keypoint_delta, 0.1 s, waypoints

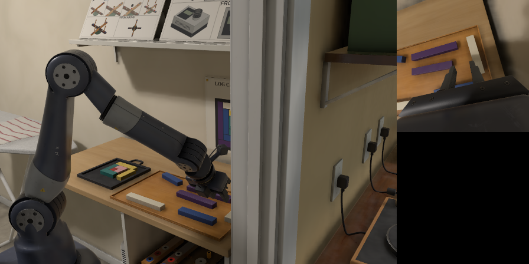R 44 519 971, 34 79 51, 83 0 -56, 34. Base. Camera 591, -1 31 95, 100 3 0

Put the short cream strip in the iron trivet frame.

R533518477496507493496506493 B500500500
